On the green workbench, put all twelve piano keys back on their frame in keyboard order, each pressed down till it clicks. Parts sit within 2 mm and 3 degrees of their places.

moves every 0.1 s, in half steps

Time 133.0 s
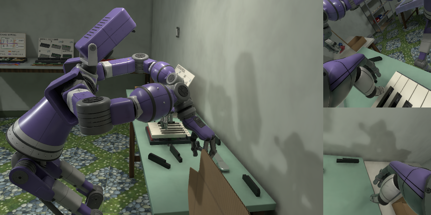C518 R539613459500600500582500443027t515526625i524568626m506568625r490540566e457570429 L509627553500600500527500596026t515473624i523433625m507433625r490460566e472567635

R505500484 L479500367500540500500e555510387
R501500494 L480500366499540498500e546512379
L480500366499542498500e536514369
L480500372499540498500e526522364
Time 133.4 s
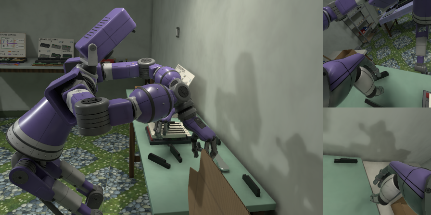C518 R539613457500600499582499443027t515526625i524568626m506568625r490540566e456571428 L505627525500600500554500584026t515473624i523433625m507433625r490460566e482569609

L483504392499532498500e514534381
L486510413500526500500e503546399
L494524449499516498500e500544437
L496538475
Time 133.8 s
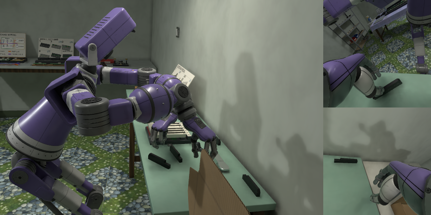C518 R539613457500600499582499443027t515526625i524568626m506568625r490540566e456570428 L502630509500600499568501574026t515473624i523433625m507433625r490460566e484577588

L500536493
L500522497502500499500
L500512500
L500504500500500500500
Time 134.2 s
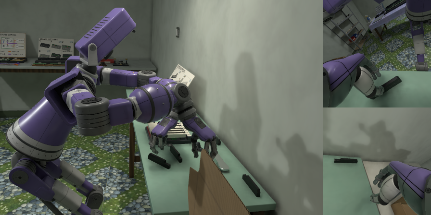C518 R539613457500600499582499443027t515526625i524568626m506568625r490540566e456571428 L502635509500600500568500573026t515473624i523433625m507433625r490460566e484581586

hold
hold
L502510499
L502520499
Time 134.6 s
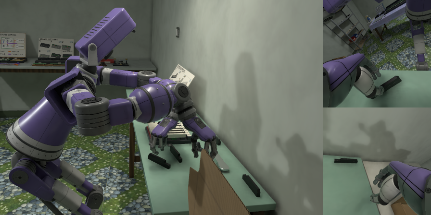C518 R539613457500600499582499443027t515526625i524568626m506568625r490540566e456571428 L503635509500600500568500574026t515473624i523433625m507433625r490460566e484581586

L502528499e498530497
L503530500e498532497
L502530499
L502524499
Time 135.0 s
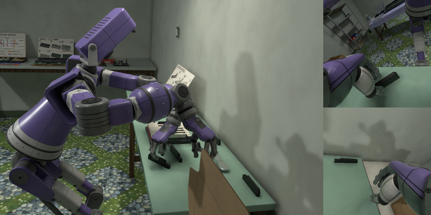C518 R539613457500600499582499443027t515526625i524568626m506568625r490540566e456571428 L503642508500600500568500574026t515473624i523433625m507433625r490460566e483587585

L500516500
L500508500
hold
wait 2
Lt500495500i500504500m500505500
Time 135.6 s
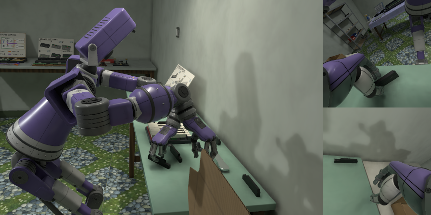C518 R539613457500600499582499443027t515526625i524568626m506568625r490540566e456571428 L503644508500600500568500574026t515473624i523433625m507433625r490460566e483588585

hold
Li500504500m500505500
Lt500496500i500504500m500505500
Lt500497500i500504500m500505500
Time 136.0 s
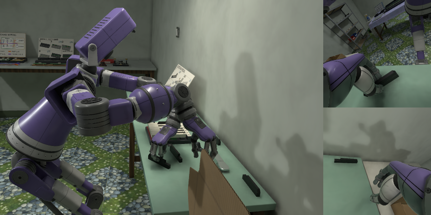C518 R539613457500600499582499443027t515526625i524568626m506568625r490540566e456571428 L503644508500600500568500574015t515468624i523438625m507439625r490460566e483588585

Lt500496500i500504500m500505500
Lt500496500i500504500m500506500
Lt500496500i500504500m500506500
Lt500501500i500504500m500500499
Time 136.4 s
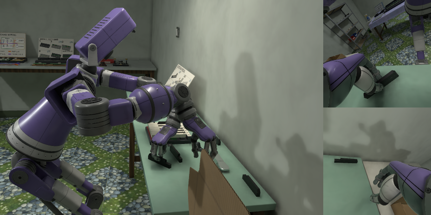C518 R539613457500600499582499443027t515526625i524568626m506568625r490540566e456571428 L503644508500600500568500574008t515466625i524442625m507444626r490460566e483588585

L500502500t500497499i500501500m499503499
Lt500492498i500501499m499504498r500500499
Lt501487496i499503498m499506497r500500497
L500496500t501486496i499504498m500506497
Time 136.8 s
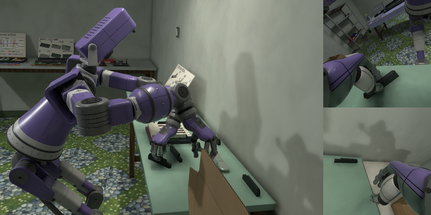C518 R539613457500600499582499443027t515526625i524568626m506568625r490540566e456571428 L503644508500600500568500574007t515465625i524443625m506444626r490460565e483588585

L500486500m500507497r500500497
L500468500i499505498r500500497
L500450500t500488496
L500440500r500500497
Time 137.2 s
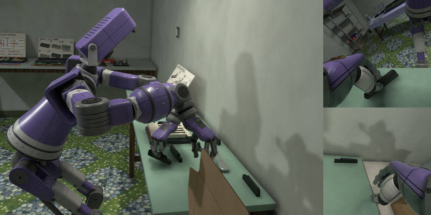C518 R539613457500600499582499443027t515526625i524568626m506568625r490540566e456571428 L503638508500600500568500574006t516464624i523443625m507444626r490460561e483585585

L500436500e502460503
L500444500i499505499r500499497
L500458500
L500478500
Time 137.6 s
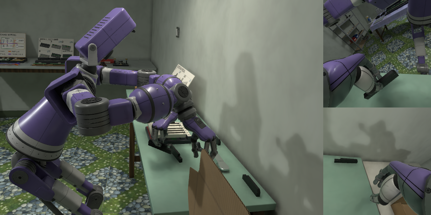C518 R539613457500600499582499443027t515526625i524568626m506568625r490540566e456571428 L503626508500600500568500574006t516464624i523442625m507444626r490459558e484578586

L500492500r500499498
hold
hold
L500496500r500499499
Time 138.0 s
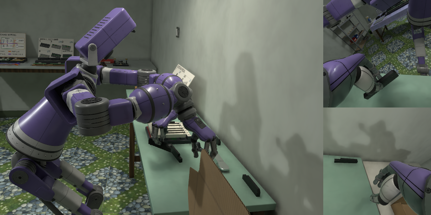C518 R539613457500600499582499443027t515526625i524568626m506568625r490540566e456571428 L503625508500600500568500574006t516464624i523442625m507444626r490458556e484578586

L501494504500498500500
L504494522502492499500
L508498547502484499500
L514500580504476499500e499490594
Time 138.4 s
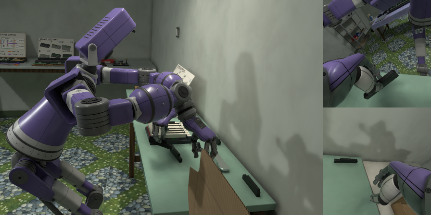C518 R539613457500600499582500443027t515526625i524568626m506568625r490540566e456571428 L504624513501600500563499577006t516464624i523442625m507444626r490457556e484577592

L519500609506466498500e493484619
L522498624506462498500e480482631
L523500631506458498500e470486629
L524500636507458500500e460486622
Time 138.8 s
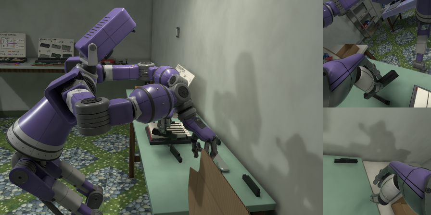C518 R539613457500600499582500443027t515526625i524568626m506568625r490540566e456571428 L508624539502600505540494592006t516464624i523442625m507444626r490457556e480574618

L524500633507458500500e453488609
L527498636508458501500e449486597
L523500631508460501500e448488583
Re503504500 L521500623508462501500
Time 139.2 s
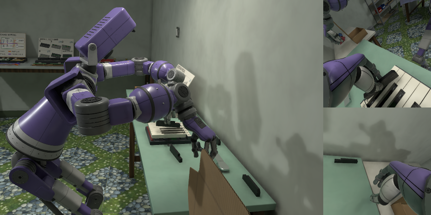C518 R539613457500600499582499443027t515526625i524568626m506568625r490540566e456570428 L513624567500599510511490599006t516464624i523442625m507444626r490457556e469571639

L521504613507466502500
L515514579506476501500
L509522548504484499500
L505526519
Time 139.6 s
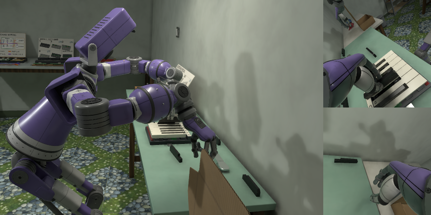C518 R539613457500600499582499443027t515526625i524568626m506568625r490540566e456571428 L516626584497599514492486599006t516464624i523442625m507444626r490457556e462573649

L502524506
hold
L499504498
hold
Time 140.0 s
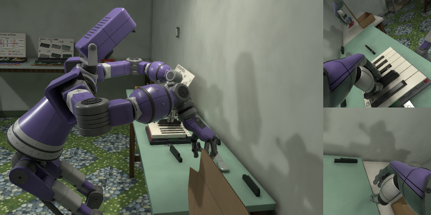C518 R539613457500600499582499443027t515526625i524568626m506568625r490540566e456571428 L516630586497599514491486599006t516464624i523442625m507444626r490457556e462574649

hold
hold
L503500500498500501500
L506502501497500500500
L506506501
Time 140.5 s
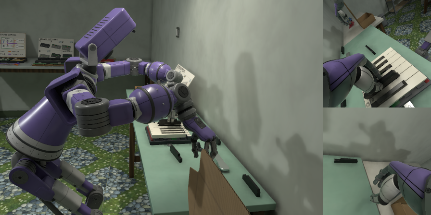C518 R539613457500600499582499443027t515526625i524568626m506568625r490540566e456571428 L516630586497599513491487599006t516464624i523442625m507444626r490457556e462575649

L503508500
L500510500e500500500
L499508498e500498500
L499504498e500500500
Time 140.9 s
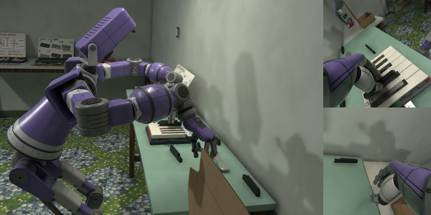C518 R539613457500600499582499443027t515526625i524568626m506568625r490540566e456571428 L517632586497599513491487599006t516464624i523442625m507444626r490457556e462575649

L501502494e503500498
Lt499489497e503500498
L502502496
L498502501493500500500
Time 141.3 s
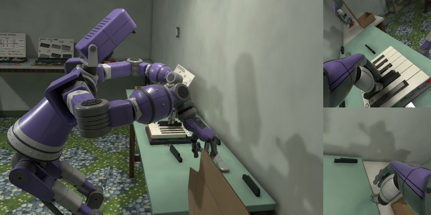C518 R539613457500600499582499443027t515526625i524568626m506568625r490540566e456572428 L517632585497599513491487599006t515465625i523443625m507444626r490457556e462575649

L496504505486500498500
L495506509479500496500
L494506512476500496500
L496506511480500497500
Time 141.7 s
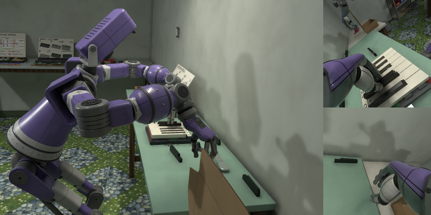C518 R539613457500600499582499443027t515526625i524568626m506568625r490540566e456572428 L516633586499600500491500600006t515465625i523443625m507444626r490457556e458580653

L498510504
L500508500
hold
hold
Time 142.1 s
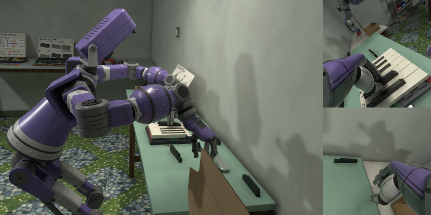C518 R539613457500600499582499443027t515526625i524568626m506568625r490540566e456572428 L516634586500600496491504599006t515465625i523443625m507444626r490457556e456582654

L500500500t500489496m499506497
L500498497t500495499i500502500m500503499
Lt500501500i500499500m500499500
hold
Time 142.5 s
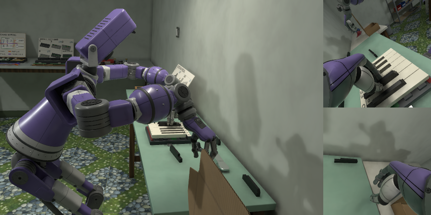C518 R539613457500600499582499443027t515526625i524568626m506568625r490540566e456572428 L516634586500600496491504599009t515466625i523442626m507443626r490457556e457582654

Lt500502500i500498500m500498500
Lt500502500i500498500m500498500
Lt500504500i500496500m500496500
Lt500502500i500497500m500495500r500502504
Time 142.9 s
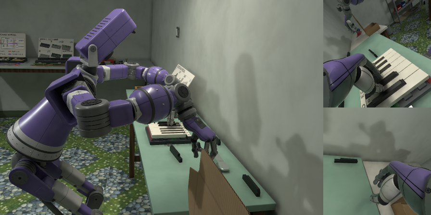C518 R539613457500600499582499443027t515526625i524568626m506568625r490540566e456572428 L516634586500600496491504599015t515469625i523439626m507440626r490457556e457582654

Lm500496499r500503506
Lt500495499i500502500m500504499r500502510
L500494500t500492500i500506500m500507500
L500486500m500506500
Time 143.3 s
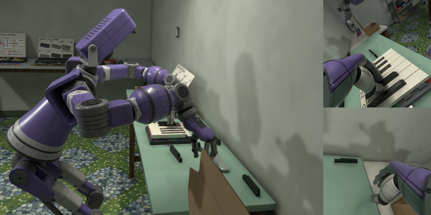C518 R539613457500600499582499443027t515526625i524568626m506568625r490540566e456572428 L516634586500600496491504599010t515466625i523440626m507442626r490460565e457581654

L500484503502496499500t500495500i500506500m500506500e498484501
L501490504504492499500t500494500i500506500m500506500
L501496504504490499500i500506500
L501500504504490502500t500494498i500504498m499503498r500500499
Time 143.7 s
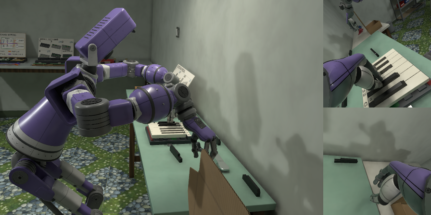C518 R539613457500600499582499443027t515526625i524568626m506568625r490540566e456571428 L516632587500600498486502599000t515459625i524447626m507448626r490460566e456579655

L501500504503492500500t500491497i499505498m499504498r500500497
L500504503503496500500t500491497m499504498
L500508500t500495499i500502500m500503499r500500497
L500512500r500500497
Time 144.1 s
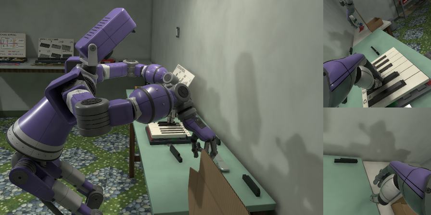C518 R539613457500600499582499443027t515526625i524568626m506568625r490540566e456571428 L516632588500600500482500598000t515457624i524449626m506449625r490460563e456578655

L500516500r500499498
L498518501t500496499m500502499
L500526503r500500501
L500530503
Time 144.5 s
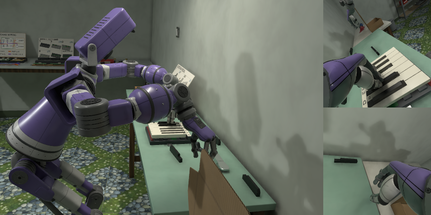C518 R538613457500600499582499443027t515526625i524568626m506568625r490540566e456571428 L516633587500600499482501598000t515459625i524451625m506450625r490459562e456579655

L501530504
Lr500500501
Lt501492497i499501499m500502499
Lt501490496r500500499
hold
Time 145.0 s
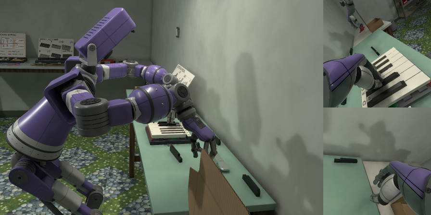C518 R538613457500600499582499443027t515526625i524568626m506568625r490540566e456571428 L516633587500600498482502598000t515458625i523451624m506451624r490459562e456580655

L500516507t501494498i500499500m500499500
L500500507t501504500i501491501m500491501r500500502
L501480504503498500500t500512500i501487501m500487501r500500504
L503460500t500514500i501487500m500487500r500500504e500476500
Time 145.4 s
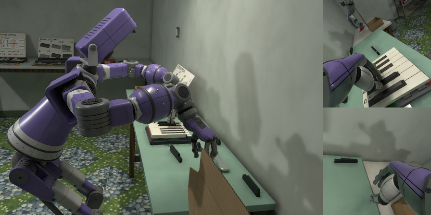C518 R539613457500600499582500443027t515526625i524568626m506568625r490540566e456571428 L516631588500600500482500598009t515464624i524441625m506441625r490459564e455579655

L514464495499488498500i500491500e503478498
L530484492496474498500i499496500m500496500e503488498
L550498487493458498500e507490492
L569498482489442496500
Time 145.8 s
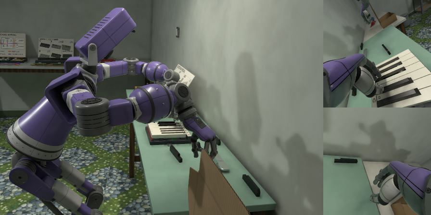C518 R539613457500600499582499443027t515526625i524568626m506568625r490540566e456571428 L524627585502600497460504591022t515471624i524435625m506435625r490459566e456575654

L579500477490432493500
L580506476491428492500
L582500475491426489500
L583498474490426487500e536492462
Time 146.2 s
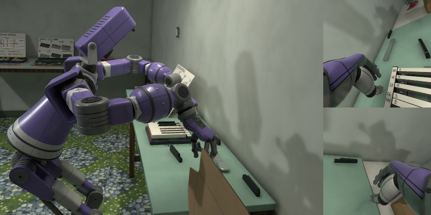C518 R539613457500600499582499443027t515526625i524568626m506568625r490540566e456570428 L541627580510599493420512558022t515472624i523435625m506435625r490459566e462571649

L582498472492428486500
L583500474495426486500
L588494470498424484500
L586500471498426484500
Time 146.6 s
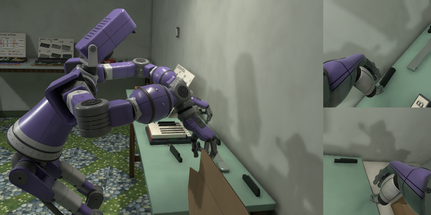C518 R539613457500600499582499443027t515526625i524568626m506568625r490540566e456572428 L559627575521598498403521510022t515472624i523435625m506435625r490459566e472574636

L579502472501432484500
L569506478502440486500e543516391
L545518483503458490500
L525534490502474493500
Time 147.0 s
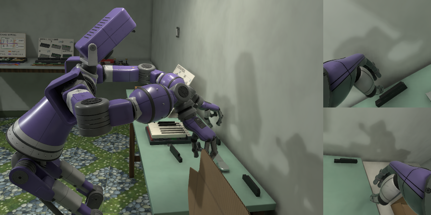C518 R539613457500600499582499443027t515526625i524568626m506568625r490540566e456571428 L572628571527596506407528477022t515472624i523435625m506435625r490459566e481577615

L510542497
L503532500
L500518500
L500506500
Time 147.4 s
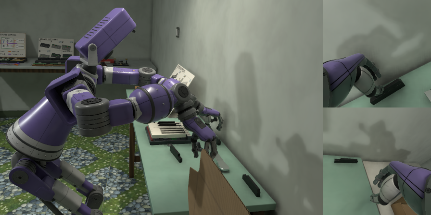C518 R539613457500600499582499443027t515526625i524568626m506568625r490540566e456571428 L573635571528595509409530472022t515472624i523435625m506435625r490459566e482582611

hold
hold
L500508500500498500500
L500518500
L500528500
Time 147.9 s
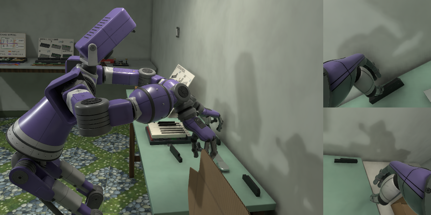C518 R539613457500600499582499443027t515526625i524568626m506568625r490540566e456571428 L573637571528595509409530471022t515472624i523435625m506435625r490459566e482583611

L501530502
L501528502
L500524500
L500518500
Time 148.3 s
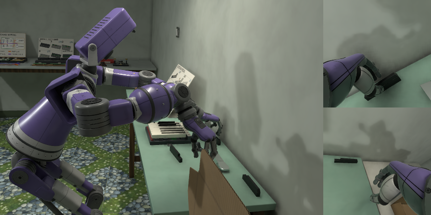C518 R539613457500600499582499443027t515526625i524568626m506568625r490540566e456571428 L573643571528596509409530471022t515472624i523435625m506435625r490459566e482587610

L500510500
hold
hold
hold
Lt500495500i500505500m500505500
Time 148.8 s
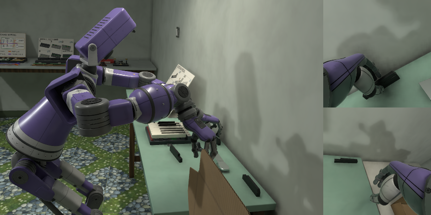C518 R539613457500600499582499443027t515526625i524568626m506568625r490540566e456571428 L573644571528595509409530471022t515472624i523435625m506435625r490459566e482588610

hold
Li500505500m500505500
Lt500496500i500505500m500505500
Lt500496500i500505500m500505500
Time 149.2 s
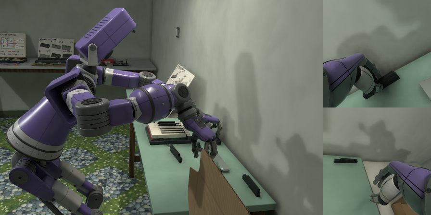C518 R539613457500600499582499443027t515526625i524568626m506568625r490540566e456571428 L573644571528595509409530471010t515466624i524441626m506441625r490459566e482588610

Lt500499500i500505500m500505500
Lt500498499i500501499m500501499
Lt500493497i499502498m500502498r500500499
Lt501488496i499503498m499503498r500500497
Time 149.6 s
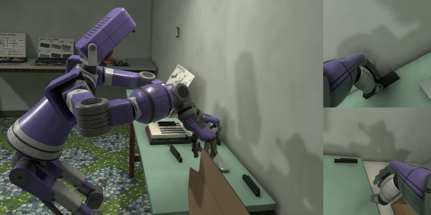C518 R539613457500600499582499443027t515526625i524568626m506568625r490540566e456571428 L573644571528595509409530471008t515466624i523443625m507443625r490459565e482588610

Li499504498
L500494500i499505499m500504498r500500497
L500484500r500500497e503484500
L500468500
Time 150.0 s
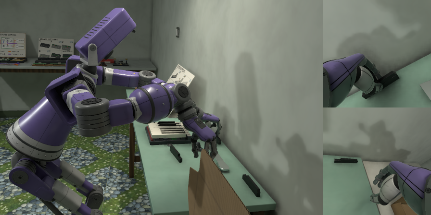C518 R539613457500600499582499443027t515526625i524568626m506568625r490540566e456571428 L573643571528595509409530471007t515465624i523443625m507443625r490459562e482586610

L500450500r500500497
L500440500
L500434500r500499497
L500444500
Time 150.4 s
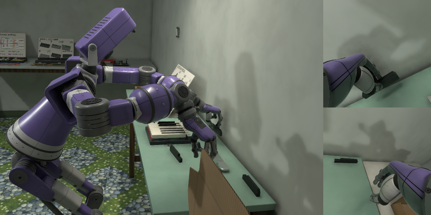C518 R539613457500600499582499443027t515526625i524568626m506568625r490540566e456571428 L573629571529595509409530471007t515465624i523443625m507443624r490459558e482580612

L500460500
L500476500r500499498e500480500
hold
hold
